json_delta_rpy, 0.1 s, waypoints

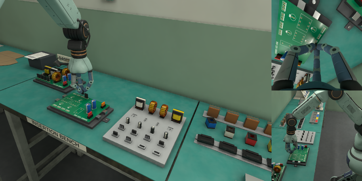R 493 157 45, 1 0 -100, 100 0 1, 2, tips 0 -13 146, 6 4 145, -6 4 145. Base. Camera -18 -348 432, 79 38 -48, 47 -88 6

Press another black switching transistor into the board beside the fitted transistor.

{"arm": {"position": {"x": 0.2, "y": -0.2, "z": -0.6}, "rotation": {"roll": -0.2, "pitch": 0.8, "yaw": 0.0}, "grip": 0.00, "thumb": {"thumb_x": 0.0, "thumb_y": 7.1, "thumb_z": -3.2}, "index": {"index_x": -9.6, "index_y": -5.8, "index_z": -5.8}, "middle": {"middle_x": 8.9, "middle_y": -6.0, "middle_z": -6.1}}, "base": {"forward": 0.3, "left": 0.4, "turn_left": 0.0}}
